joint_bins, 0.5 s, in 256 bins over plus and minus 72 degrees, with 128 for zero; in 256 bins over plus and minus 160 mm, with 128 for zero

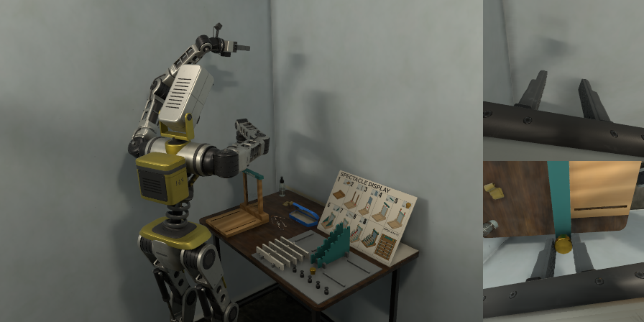R joints 87 -3 -82 49 82 -94 155, 540 26 271, 0 0 -100, -97 23 0, 24. L joints 135 12 -74 60 -105 64 37, 538 -8 848, 90 -39 -17, -39 -92 0, 48. Torso joints 455. Base. Camera -1162 -1115 1018, 78 53 -33, 55 -84 -6

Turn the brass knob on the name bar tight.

128 128 128 128 128 128 128 91 128 128 128 128 128 128 128 112 128 128 128 128
